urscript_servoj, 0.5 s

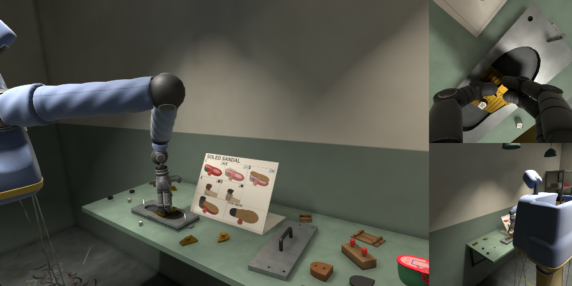R joints 95 47 -122 117 -63 -11 -71, 633 -280 44, 3 -2 -100, -67 -74 -1, 7, tips 0 -17 158, 15 11 160, -15 15 161. Torso joints 800. Base. Camera -33 -1477 620, 62 76 -20, 76 -64 -8
servoj([1.6651, 0.8131, -2.1368, 2.0377, -1.0991, -0.1988, -1.2368])
rq_move(243)
set_thumb([0.000, -0.017, 0.158])
set_index([0.015, 0.011, 0.160])
set_middle([-0.015, 0.015, 0.161])
set_torso([0.800])
set_base([0.000, 0.000, 0.0000])

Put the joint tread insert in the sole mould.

servoj([1.6601, 0.8065, -2.1367, 2.0255, -1.1043, -0.1800, -1.2400])
rq_move(255)
set_thumb([0.000, -0.003, 0.152])
set_index([0.015, -0.004, 0.150])
set_middle([-0.015, -0.004, 0.147])
set_base([0.000, 0.000, -0.0001])
